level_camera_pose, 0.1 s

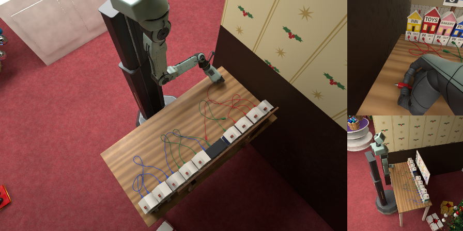R 300 1477 919, 43 87 23, 47 -1 -88, 0, tips 23 42 128, 27 68 130, 8 52 83, -13 49 74. Base. Camera 1485, -4 92 38, 100 4 0
R575869480543587523547499412000t500500500i500500500m500500500r500500500 B500500500

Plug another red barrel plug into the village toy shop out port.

R575864478543587521545499411000t502516492i500485491m500500497r500500498
